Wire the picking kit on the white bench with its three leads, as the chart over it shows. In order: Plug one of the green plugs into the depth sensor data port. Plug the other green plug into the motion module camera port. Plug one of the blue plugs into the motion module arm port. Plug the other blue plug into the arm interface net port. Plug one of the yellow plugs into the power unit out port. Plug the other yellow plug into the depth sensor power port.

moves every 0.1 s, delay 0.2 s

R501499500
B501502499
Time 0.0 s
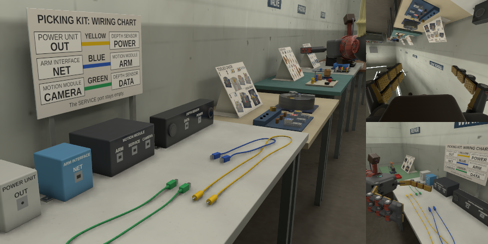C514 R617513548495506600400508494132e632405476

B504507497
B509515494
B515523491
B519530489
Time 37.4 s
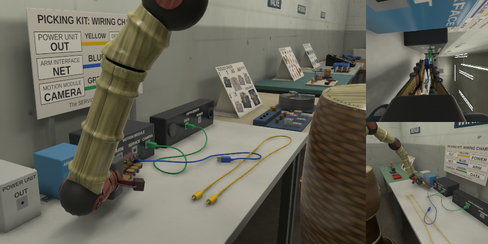C514 R466586474522512597505401511013e500485400

hold
R502499502
hold
R502499502
R502498501
hold
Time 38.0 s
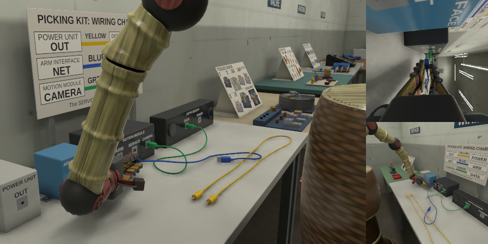C514 R466587474523512597505401511013e500485401

hold
R496500503501500499500
R492501505503500498500
R490501507503500498500
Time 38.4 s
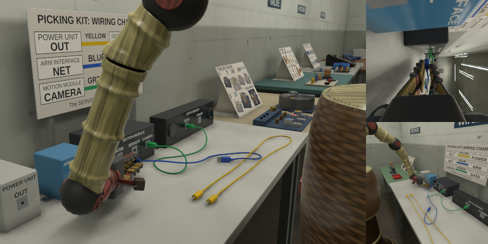C514 R466587474523512597505401511013e500485401

R492500506
R493498505
R495498504500499500500
R494497504
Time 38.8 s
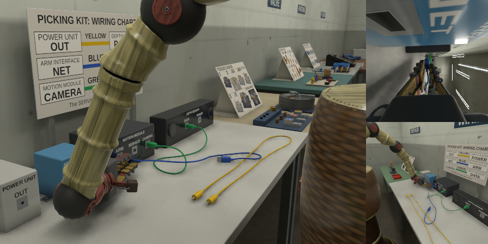C514 R462588477523508597503400508013e499491402

R493498505
R492498506
R492498506
R492498506
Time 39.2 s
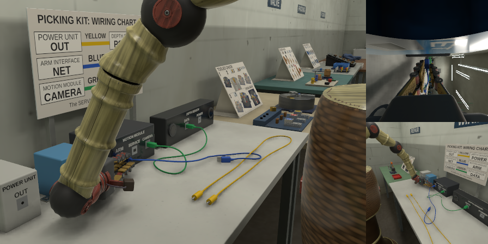C514 R460587478523508597503400508013e499492402

R494498505
R500498502
R503498500
hold
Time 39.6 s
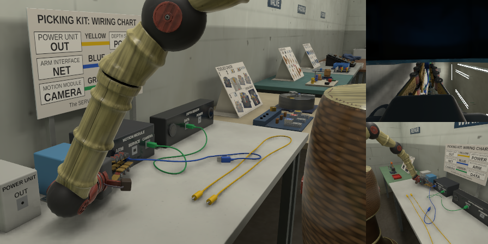C514 R459587478524508597503400508013e499494403

hold
R503498500500500500515
hold
hold
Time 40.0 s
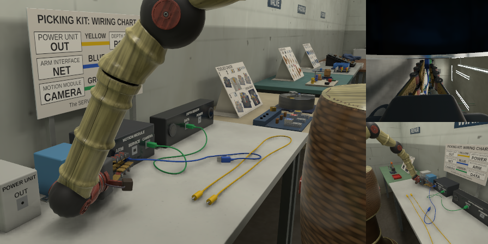C514 R459588478523508597503400508013e499492403

hold
hold
hold
R501498499
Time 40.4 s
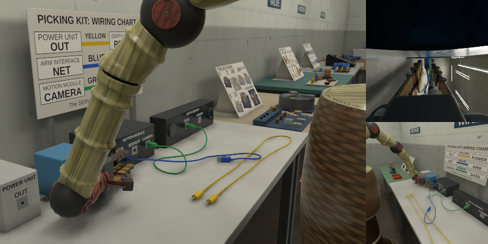C514 R459587478523508597503400508028e499492403

R500497491
R500493483499500501500
R507484484495499502500
R516475490490497502500
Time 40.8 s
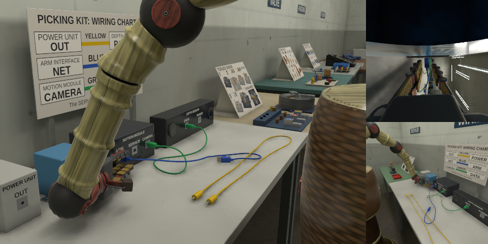C514 R459587476523508597503400508028e499492402

R525473499486497503500
R532479505484497504500
R535483510482497505500
R538486513481496505500
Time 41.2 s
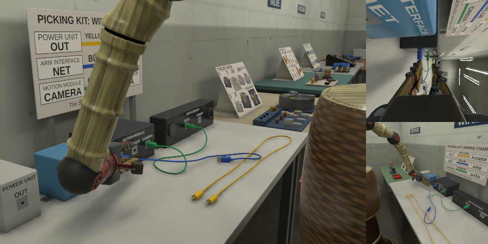C514 R465579473518522596505403522028e500473400

R542487516480496505500
R548490519478496504500
R553492524476495505500
R557494527474495506500
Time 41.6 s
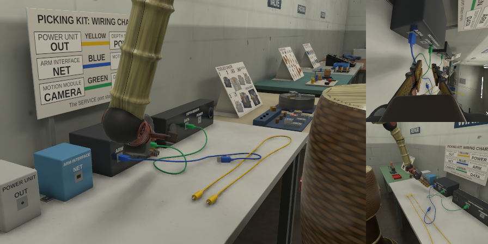C514 R480574478509548587509412547028e511447407

R560497529473494506500
R558499530473494507500
R557503529474494506500
R555505529474494506500
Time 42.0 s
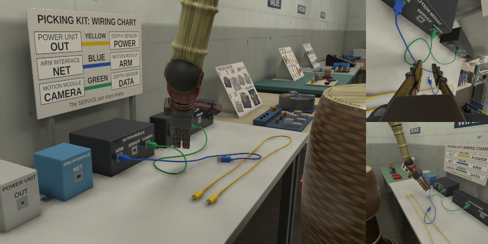C514 R503573489497576565510435576028e534425422

R554509530473493506500
R552511531472493507500
R547515529473493507500e534508570
R539518525474494507500
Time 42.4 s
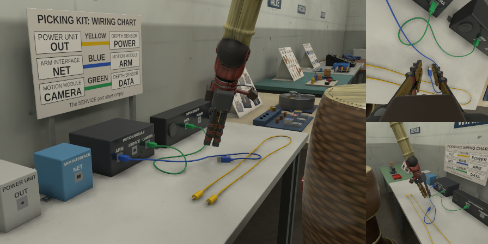C514 R527576503483595528505473596028e563417446

R530518519477494506500
R518516510481495505500
R508511503488497503500
R502505499494499501500
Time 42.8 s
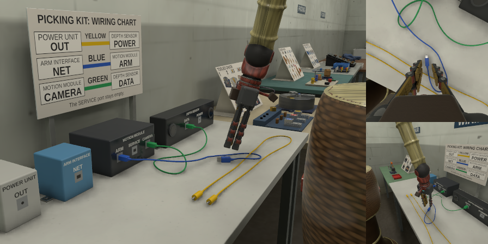C514 R540584513473596494497505600028e574425469

hold
hold
hold
hold
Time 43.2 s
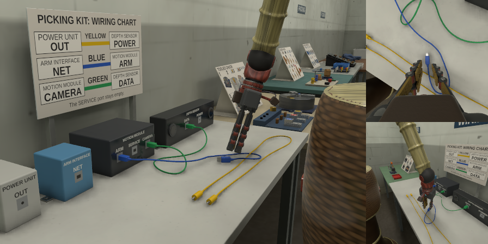C514 R541586513473595488496511599028e574428472

hold
R500498498
R499498497
hold
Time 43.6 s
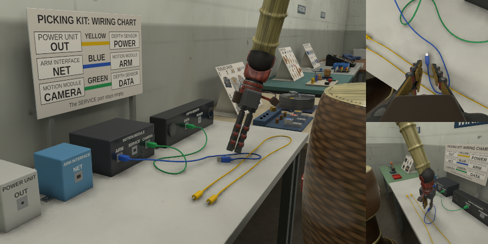C514 R541586513473595489496511599028e574428472

hold
hold
R498504499501500500500
R495510499501499500495
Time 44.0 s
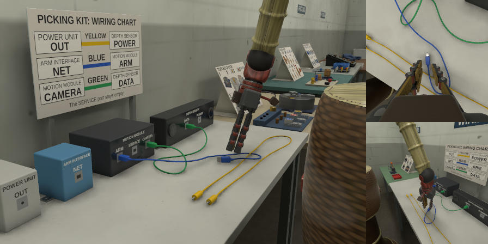C514 R540586512473596489496511599028e574428472

R495513498
R496511499
R498510498
R499508498
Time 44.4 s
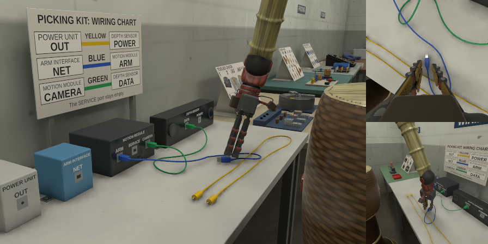C514 R539591512473596489495510599028e572432473

R500504498
R500500498
hold
R500498499501500500477
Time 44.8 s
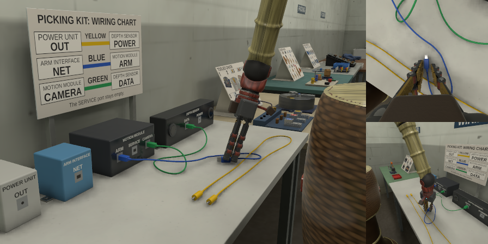C514 R538594512473596489496510599023e572434474

hold
R500498498500500500500
hold
R501498499
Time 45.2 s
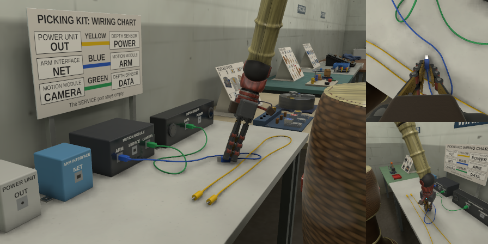C514 R538594512473596490496509599014e572434474

hold
R501497499
R500490498
R500484498
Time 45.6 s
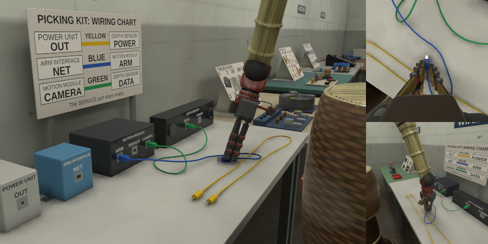C514 R538594512473596489496510599013e572434474

R500486499
hold
hold
hold
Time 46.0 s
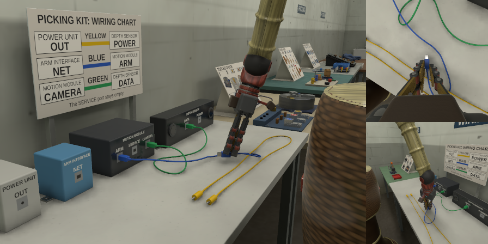C514 R538589512473596489496510599013e572430473

hold
R494491493503501499500
R487484485506502498500
R474479474512503497500
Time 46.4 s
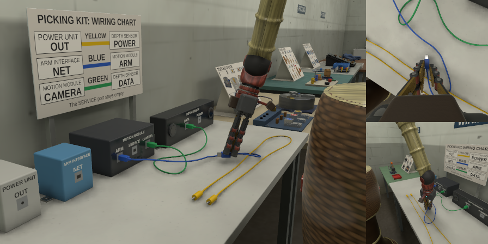C514 R538590512473596489496510599013e572431473

R465479465517504496500
R460481459520505494500
R459484457521506494500
R458488457520506495500
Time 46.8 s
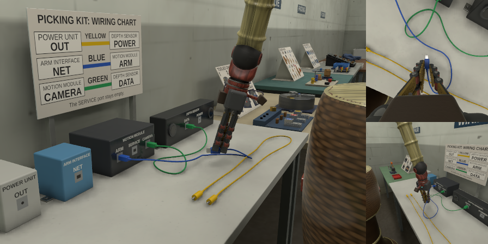C514 R527582502478597508501491600013e564421460

R457491457520506495500
R456493458520505495500
R455494458520505495500
R455497458520505495500
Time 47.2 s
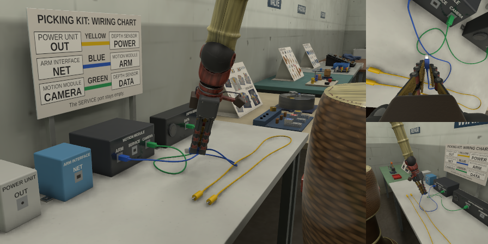C514 R507578482488591541508460591013e545418430

R454497458521505495500
R453499459521505495500
R453500460521506496500
R453503461522506496500
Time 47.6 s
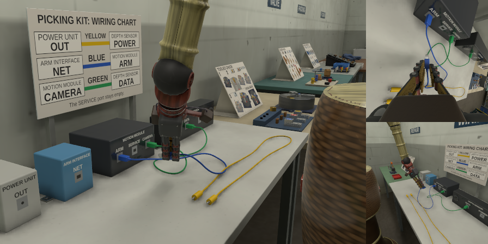C514 R490577467498578563510438578013e529423415

R453504463522505495500
R455506467521505495500e455561457
R458506471520505496500
R462508476519504496500
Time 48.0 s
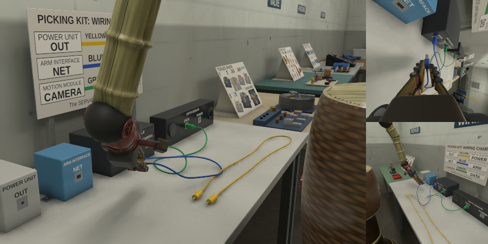C514 R471579451509556583510417555013e510441394

R465509482519503496500
R467510486519503496500
R472511491517503497500
R477511497515502497500
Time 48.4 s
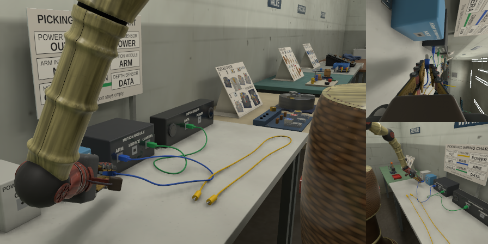C514 R455582441518531593507405530013e497466381

R486508503510501498500e509562500
Re509538502
hold
hold
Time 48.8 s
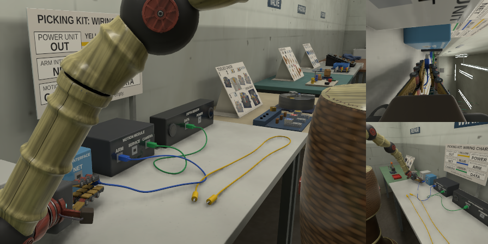C514 R447587438523513596504401513013e496493378

hold
R500499501501500500500
hold
hold
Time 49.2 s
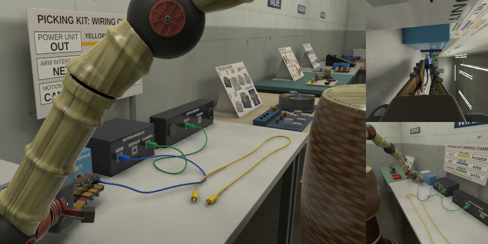C514 R447587439523513597505401512013e497495378

hold
R497498504501500500500
R493500506503500499500
R491500507503500499500
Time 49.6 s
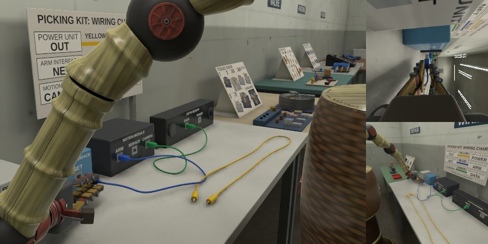C514 R447587439522512597504401512013e497496378

R492500506
R493498506501499500500
R495498505
R495497505
